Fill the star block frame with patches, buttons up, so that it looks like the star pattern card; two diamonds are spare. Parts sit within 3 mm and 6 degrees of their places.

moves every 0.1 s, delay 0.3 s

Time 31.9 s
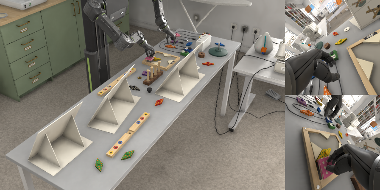C535 R510795820500600500600500509008t513528605i520548606m505549606r491534551l482534546e463731748 L556786859499600500403499525027t512480605i520441605m505441606r492467556l482468550e519700927

L533498531501476500500
L532498531500475500500
L533498531500475499500
L532499532501475499500
L532499532501476499500
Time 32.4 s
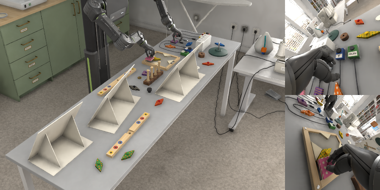C535 R510795820500600500600500509008t513528605i520548606m505549606r491534551l482534546e463731748 L570786873499600500401499489027t512480605i520441605m505441606r492467556l482468550e519699927

L532499531501476499500e509507489
L532499531500476499500e510507488
L532499530500476499500e511507486
L530502530501477500500
L526505526501479500500
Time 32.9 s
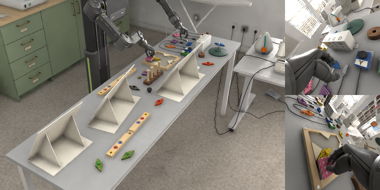C535 R510795820500600500600500509008t513528605i520548606m505549606r491534551l482534546e463731748 L584786887499600500411499455027t512480605i520441605m505441606r492467556l482468550e521701924

L518511518501484500500
L510513510501489499500
L504511504
hold
hold
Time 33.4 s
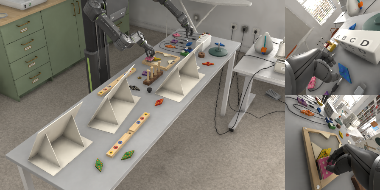C535 R510795820500600500600500509008t513528605i520548606m505549606r491534551l482534546e463731748 L597788898499600500429499429027t512480605i520441605m505441606r492467556l482468550e525705918

hold
hold
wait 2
R499499499 L499498499
hold
hold
